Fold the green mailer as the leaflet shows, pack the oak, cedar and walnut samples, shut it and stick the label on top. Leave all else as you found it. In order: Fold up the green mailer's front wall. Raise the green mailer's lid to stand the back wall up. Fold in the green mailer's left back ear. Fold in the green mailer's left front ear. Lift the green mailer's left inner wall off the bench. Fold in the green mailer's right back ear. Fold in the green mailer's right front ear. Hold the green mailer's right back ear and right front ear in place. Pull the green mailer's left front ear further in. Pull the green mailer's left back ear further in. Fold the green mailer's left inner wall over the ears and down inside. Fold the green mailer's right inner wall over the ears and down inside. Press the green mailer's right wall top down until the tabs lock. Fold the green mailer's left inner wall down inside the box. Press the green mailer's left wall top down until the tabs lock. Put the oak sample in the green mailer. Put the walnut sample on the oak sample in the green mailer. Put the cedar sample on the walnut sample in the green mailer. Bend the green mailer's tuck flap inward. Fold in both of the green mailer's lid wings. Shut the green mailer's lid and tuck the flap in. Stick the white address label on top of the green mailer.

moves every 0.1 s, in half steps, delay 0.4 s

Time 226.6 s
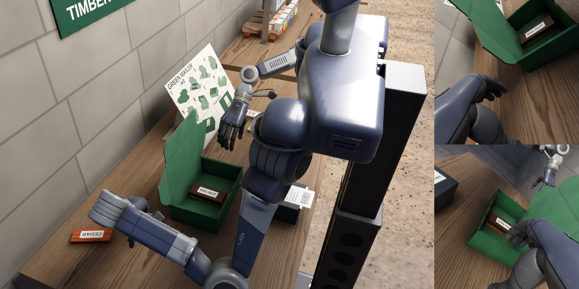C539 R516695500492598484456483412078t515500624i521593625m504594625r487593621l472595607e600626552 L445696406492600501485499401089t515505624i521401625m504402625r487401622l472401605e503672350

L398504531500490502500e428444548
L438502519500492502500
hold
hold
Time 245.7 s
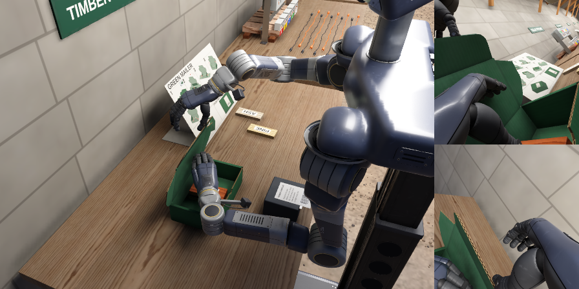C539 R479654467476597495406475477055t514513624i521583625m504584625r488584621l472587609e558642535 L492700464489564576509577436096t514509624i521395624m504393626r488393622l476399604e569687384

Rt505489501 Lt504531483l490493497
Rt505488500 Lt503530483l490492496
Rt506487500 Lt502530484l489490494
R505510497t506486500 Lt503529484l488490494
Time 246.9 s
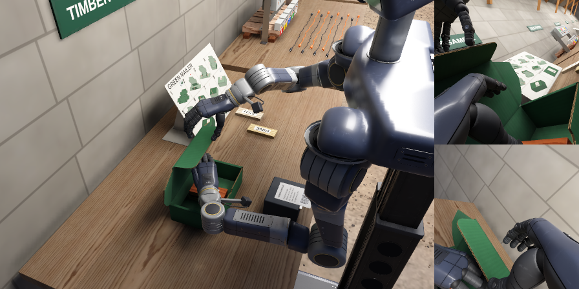C539 R489660463467594492409466478065t519503625i521583625m504584625r488584621l472587609e569652534 L492700464489566575509575435096t517513623i521395624m504393626r488393622l467391599e568687384

Rt498505500 Lt498523488
hold
R498502500 Lt497523488
R496502499 Lt497523488l501501501
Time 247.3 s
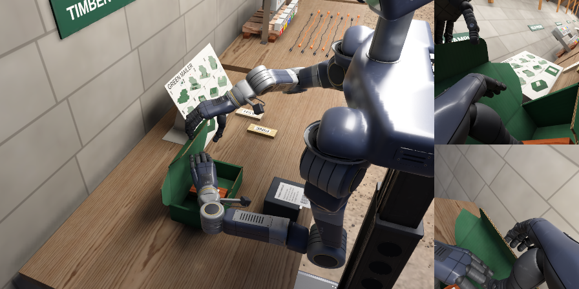C539 R490661463467594492409466478062t516507624i521584625m504584625r488584621l472587609e569653534 L492699464489566574510575435096t518514623i521395624m504393626r488393622l468393601e568687384

Lt496522488l501500500
hold
Ri500499501 Lt496522488
R496502499 Lt496522488l499499499
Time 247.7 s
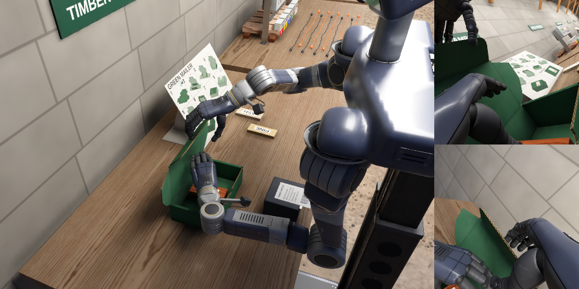C539 R489661463467594492409466478059t515510624i521584625m504584625r488584621l472587609e569653534 L492700464489566574510575435096t518513623i521395624m504393626r488393622l472395602e568687384

R481502507 Lt495522488
R468506511
R472520508i500500499
R487536504
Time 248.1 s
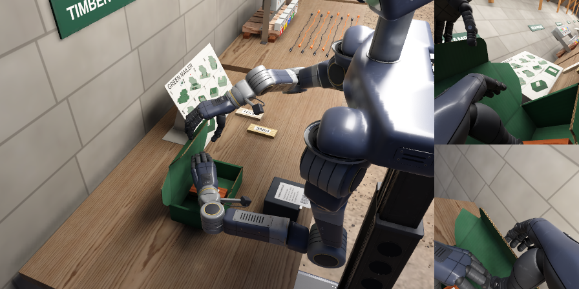C539 R489661463467594492409466478059t515510624i521584625m504584625r488584621l472587609e569653534 L492700464489566575510575435096t517513623i521395624m504393626r488393622l473397603e568687384

R496540501e523518495 Lt495521489
R496534499
R496520499
R498510500 Lt494521489
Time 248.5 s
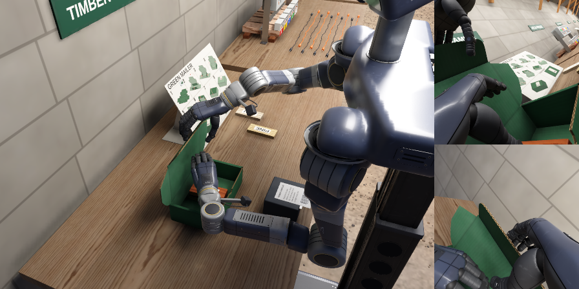C539 R485664465467594492409466478058t515510624i521583626m504584625r488584621l472587609e569654533 L492700464489566575511575435096t516513623i521395624m504393626r488393622l473399604e568687384

hold
hold
Ri500498501
hold
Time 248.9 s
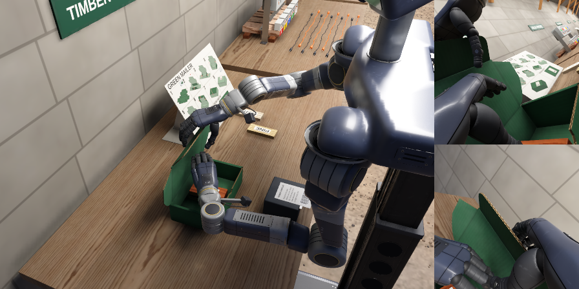C539 R484669465467594492409466478059t515510624i521584625m504584625r488584621l472587609e572657532 L492700464489566574511575435096t516513623i521395624m504393626r488393622l473399604e569686384

R498496500 Lt494521489
R503476496i500497500 Lt494520490
R509452495
R511440496i500499499 Lt493519490
R509438495i500501500e468460513 Lt493519490
R503434496e463452515
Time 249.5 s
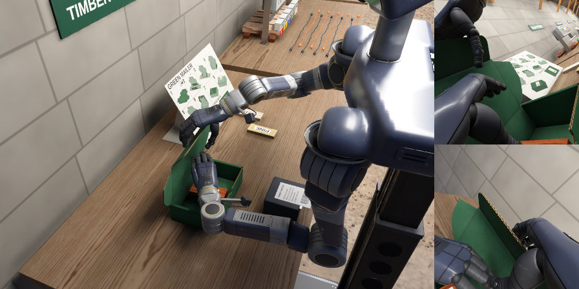C539 R485669465467594492409466478059t515510624i521584626m504584625r488584621l472587609e572657532 L492700464489566574511575435096t516513623i521395624m504393626r488393622l473399604e569686384

R492434501500500498500i500501500 Lt493518491
R468458509502498490500
R447488516505498483500
R445512518505498483500 Lt494517492
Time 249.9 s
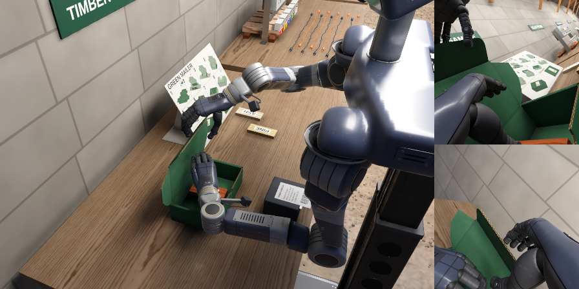C539 R487657464467594492409466478058t515510624i521582625m504584625r488584621l472587609e567651534 L492700464489566574511575435096t516512623i521395624m504393626r488393622l473399604e569686384

R457526514502498488500
R483536505501500496500
R506538499499500504500 Lt492517492
R523536495498500514500e542542504
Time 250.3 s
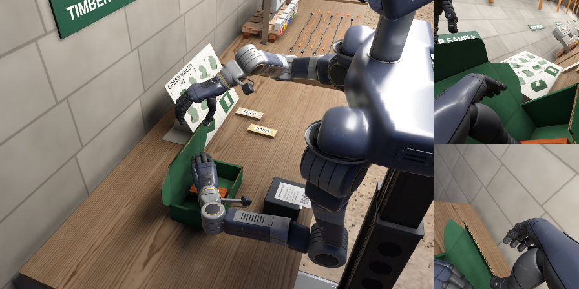C539 R482648466473596494407473477058t515510624i521583625m504584625r488584621l472587609e558640535 L493700464489566574511575435096t515512623i521395624m504393626r488393622l473398604e569686384

R534532491495500519500e556550503
R534534491496500516500 Lt492516492
R526538492497500510500t499501500
R511544494
